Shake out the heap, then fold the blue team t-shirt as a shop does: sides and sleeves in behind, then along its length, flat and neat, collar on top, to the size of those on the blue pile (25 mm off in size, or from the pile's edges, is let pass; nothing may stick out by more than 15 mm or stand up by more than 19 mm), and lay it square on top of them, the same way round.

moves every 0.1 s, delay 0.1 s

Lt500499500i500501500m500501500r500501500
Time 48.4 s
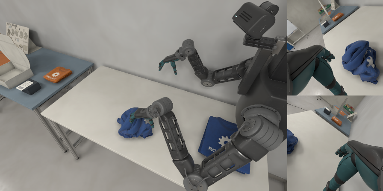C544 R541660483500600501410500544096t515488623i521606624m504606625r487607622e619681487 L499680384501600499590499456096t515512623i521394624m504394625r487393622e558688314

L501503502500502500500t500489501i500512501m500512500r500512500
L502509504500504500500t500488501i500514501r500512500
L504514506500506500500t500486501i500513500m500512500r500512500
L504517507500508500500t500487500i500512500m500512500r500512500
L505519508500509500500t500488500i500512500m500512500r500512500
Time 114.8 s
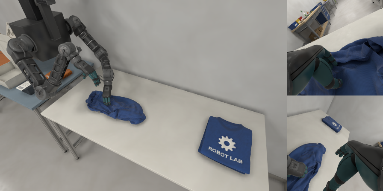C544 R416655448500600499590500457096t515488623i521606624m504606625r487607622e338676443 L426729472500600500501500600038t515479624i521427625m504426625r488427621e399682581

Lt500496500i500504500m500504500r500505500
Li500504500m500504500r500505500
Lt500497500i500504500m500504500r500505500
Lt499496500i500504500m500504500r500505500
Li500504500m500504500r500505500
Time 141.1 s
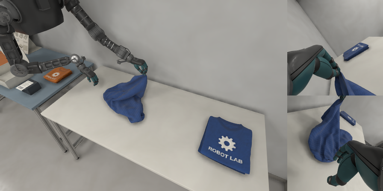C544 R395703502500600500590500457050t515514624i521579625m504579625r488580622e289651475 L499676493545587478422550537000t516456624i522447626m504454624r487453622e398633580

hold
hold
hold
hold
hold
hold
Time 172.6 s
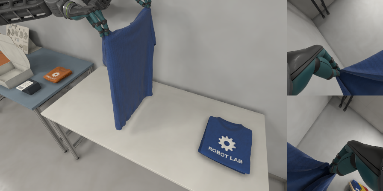C544 R463562404558577472569436467000t517540625i522552626m508551626r488547621e328549412 L504562491557577472431564534000t516456624i522447626m504454624r487453622e412581578

B534500500
B545500501
B554500501
B560499500
B564499500
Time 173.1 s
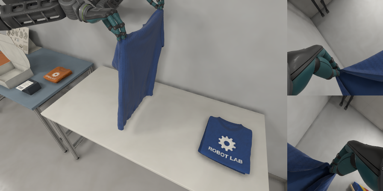C544 R485562393558577472569436467000t517540625i522552626m508551626r488547621e351549401 L527562480558577472431564533000t516456624i522447626m504454624r487453622e434581568

B567500500
B567500500
B565499500
B560499500
B553500500
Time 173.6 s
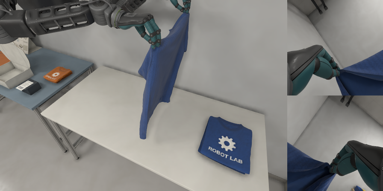C544 R516562378558577472569436467000t517540625i522552626m508551626r488547621e382549386 L558562465558577472431564533000t516456624i522447626m504454624r487453622e465581552

B545500500
B535500501
R499500500 B524500500
B512500500
hold
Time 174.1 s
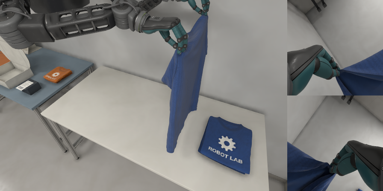C544 R531561371558577472569436467000t517540625i522552626m508551626r488547621e397549379 L573561458558577472431564533000t516456624i522447626m504454624r487453622e480581545

hold
hold
hold
hold
hold
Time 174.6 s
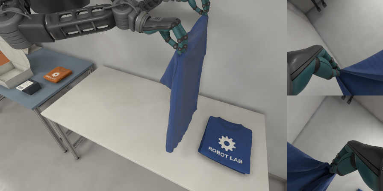C544 R531562371558577472569436467000t517540625i522552626m508551626r488547621e397549379 L573562458558577472431564533000t516456624i522447626m504454624r487453622e480581546

hold
hold
hold
hold
hold
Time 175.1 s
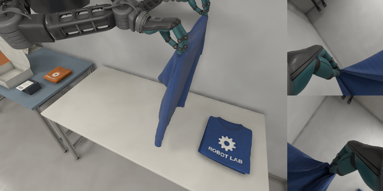C544 R531562371558577472569436467000t517540625i522552626m508551626r488547621e397549379 L573562458558577472431564533000t516456624i522447626m504454624r487453622e480581545

hold
hold
hold
hold
hold
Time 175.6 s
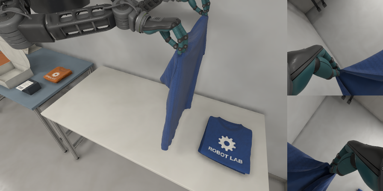C544 R531562371558577472569436467000t517540625i522552626m508551626r488547621e397549379 L573562458558577472431564533000t516456624i522447626m504454624r487453622e480581545

hold
hold
hold
hold
hold
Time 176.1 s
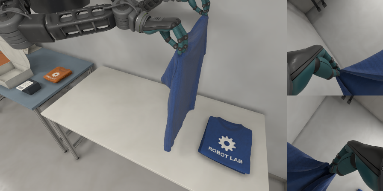C544 R531562371558577472569436467000t517540625i522552626m508551626r488547621e397549379 L573562458558577472431564533000t516456624i522447626m504454624r487453622e480581545

hold
hold
hold
hold
hold
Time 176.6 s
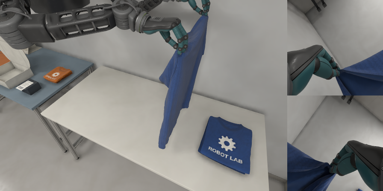C544 R531562371558577472569436467000t517540625i522552626m508551626r488547621e397549379 L573562458558577472431564533000t516456624i522447626m504454624r487453622e480581545

hold
hold
hold
hold
hold
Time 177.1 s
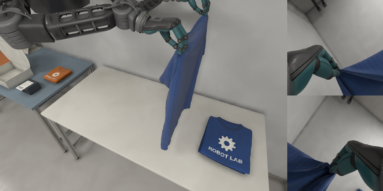C544 R531562371558577472569436467000t517540625i522552626m508551626r488547621e397549379 L573562458558577472431564533000t516456624i522447626m504454624r487453622e480581545

hold
hold
hold
hold
hold
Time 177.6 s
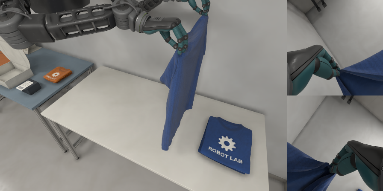C544 R531562371558577472569436467000t517540625i522552626m508551626r488547621e397549379 L573562458558577472431564533000t516456624i522447626m504454624r487453622e480581545

hold
hold
hold
hold
hold
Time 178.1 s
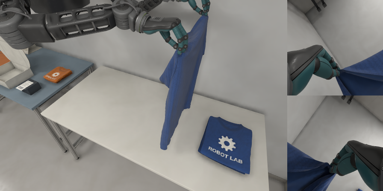C544 R531562371558577472569436467000t517540625i522552626m508551626r488547621e397549379 L573562458558577472431564533000t516456624i522447626m504454624r487453622e480581545

hold
hold
R496507502500500501500 L496507502500500501500e501501508
R491516504501500502500 L491515504501500502500e502503516
R487523506502500503500 L488523506502500503500e498508516
R486526507502500503500 L487526506502500503500e492513511
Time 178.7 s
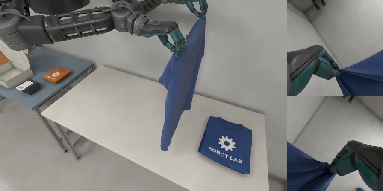C544 R529566372556578473570438466000t517540625i522552626m508551626r488547621e395550378 L570566459556578473430562534000t516456624i522447626m504454624r487453622e480581549

R484529508502500504500 L485530507502500504500e485518508
R483532509502500504500 L483532509502500504500e483519509
R482533509502500504500 L482534509502500504500
R481535509502500505500 L482534510502500505500
R482534509502500505500 L483534509503500505500t504464479
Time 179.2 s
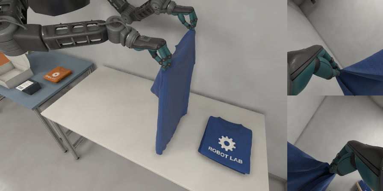C544 R518585377550583476575445464000t517540625i522552626m508551626r488547621e387556377 L560585464549584476425555536000t516456624i522447626m504454624r487453622e472591555

R482532508502500505500 L483533508503500504500
R484530508502500504500 L484531508502500504500
R485527507502500504500e492505500 L485528507502500504500
R487523506502500503500e493502499 L488523506502500503500
R490518504502500503500 L490518504501500502500
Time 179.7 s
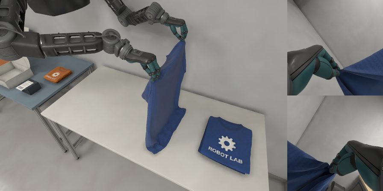C544 R510600381543588479579452462000t517540625i522552626m508551626r488547621e382559377 L552600468543588479421548538000t516456624i522447627m504454624r487453622e465597561

R494512504 L495511503
L499504501500500501500
hold
L500499500
hold
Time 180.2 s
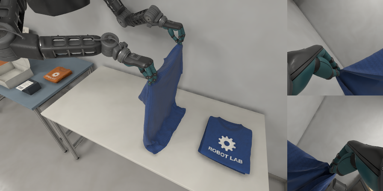C544 R508603382542589480580454462000t517540625i522552626m508551626r488547621e381560377 L550603469542588479420547538000t516456624i522447627m504454624r487453622e463598562

hold
hold
hold
hold
hold
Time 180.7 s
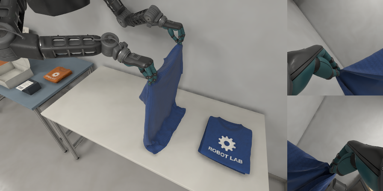C544 R508603382542589480580454462000t517540625i522552626m508551626r488547621e381560377 L550603469542588479420547538000t516456624i522447627m504454624r487453622e463598562

hold
hold
hold
hold
hold
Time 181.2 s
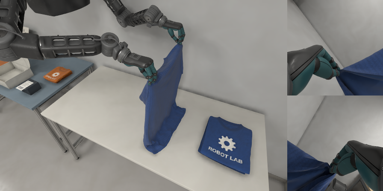C544 R508603382542589480580454462000t517540625i522552626m508551626r488547621e381560377 L550603469542588479420547538000t516456624i522447627m504454624r487453622e463598562

hold
hold
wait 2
B499500500
B493500500
B481500500
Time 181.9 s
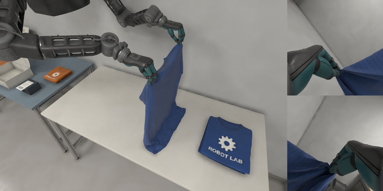C544 R508603382542589480580453462000t517540625i522552626m508551626r488547621e381560377 L550603469542588479420547538000t516456624i522447627m504454624r487453622e463598562

B466500501
B452500501
B444500501
B441501500
B444501501
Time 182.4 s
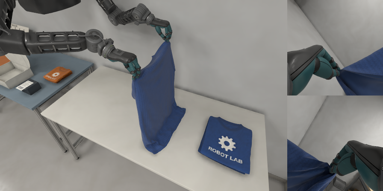C544 R488603392542589480580454462000t517540625i522552626m508551626r488547621e364560385 L530603479542588480420547538000t516456624i522447627m504454624r487453622e446598570

B451500501
B463500501
B478501500
hold
hold
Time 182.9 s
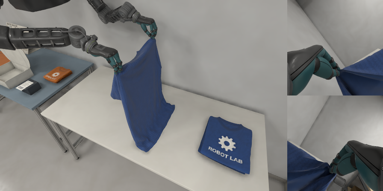C544 R470603402542589480580454462000t517540625i522552626m508551626r488547621e344560396 L512603488542588480420547538000t516456624i522447627m504454624r487453622e425598581

hold
hold
hold
hold
hold
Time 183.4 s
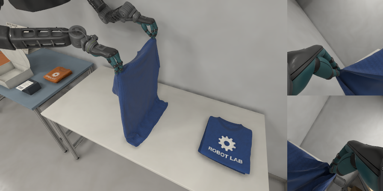C544 R471603401542589480580454462000t517540625i522552626m508551626r488547621e344560396 L513603488542588480420547538000t516456624i522447627m504454624r487453622e425598580

hold
hold
hold
hold
hold
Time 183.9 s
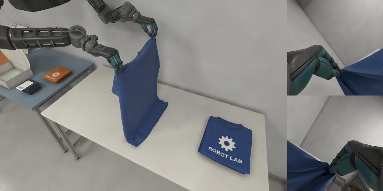C544 R471603401542589480580454462000t517540625i522552626m508551626r488547621e344560396 L513603488542588480420547538000t516456624i522447627m504454624r487453622e425598580

hold
hold
hold
hold
hold
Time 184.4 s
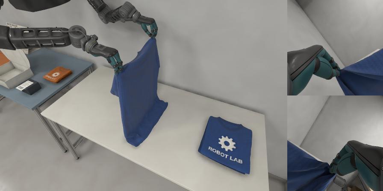C544 R471603401542589480580454462000t517540625i522552626m508551626r488547621e344560396 L513603488542588480420547538000t516456624i522447627m504454624r487453622e425598580

hold
hold
hold
hold
hold
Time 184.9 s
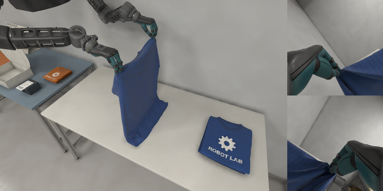C544 R471603401542589480580454462000t517540625i522552626m508551626r488547621e344560396 L513603488542588480420547538000t516456624i522447627m504454624r487453622e425598580

hold
hold
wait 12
R497513501501500502500 L497513501501500502500
R494526503502500504500 L494526502502500504500
R491533504502500505500 L492533503503500505500
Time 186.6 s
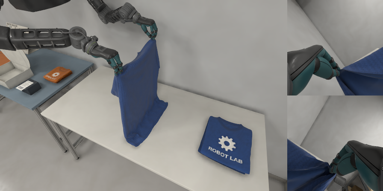C544 R470609402540590481581456461000t517540625i522552626m508551626r488547621e344561396 L511609488540590481419544539000t516456624i522447627m504454624r487453622e424599581

R492532504502500504500 L493532503502500505500
R492532503502500504500 L493532503502500505500
R492532504502500505500e502506503 L493533503503500505500
R493532503502501505500 L493531502503501504500
R493531503502501505500 L493531503502501504500
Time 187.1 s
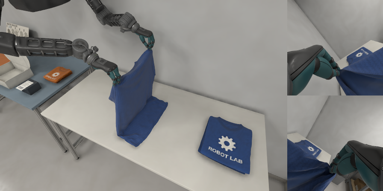C544 R465626403532594485584465459000t517540625i522552626m508551626r488547621e344566398 L507626490532594485416535541000t516456624i522446627m504453624r487453622e420602582

R487534506502500505500 L489533506502500505500
R483533508502500504500 L484534508502500504500
R481535509502500504500 L482535508502500504500e488505509
R482535509502500504500 L482535509502500504500e489505509
R482534508502500503500 L482535509502500504500e488505507
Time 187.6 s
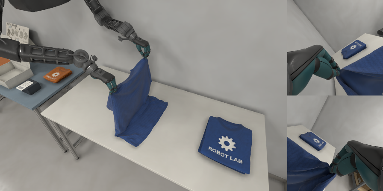C544 R457644407524596488587473458000t517540625i522552626m508551626r488547621e342572401 L499644494524596488413527542000t516455624i522446627m504453624r487453622e414605585

R481535509502500504500 L481535509502500504500e487505506
R481535510502500504500 L482535509502500504500e487505505
R483534510502500504500 L483535509502500504500e488505504
R482534509502500504500 L482535508502500504500e488504503
R482532508502500503500 L483532508502500503500e490503503
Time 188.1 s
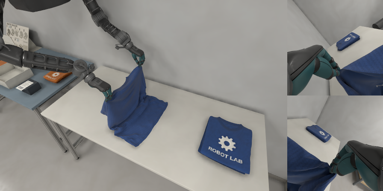C544 R447663412517598491588481457000t517540625i522552626m508551626r488547621e340577404 L489663499517598491412519543000t516455624i522446627m504453624r487453622e407607588

R489521505501500502500 L489520505
hold
hold
hold
R499500500 L500500500
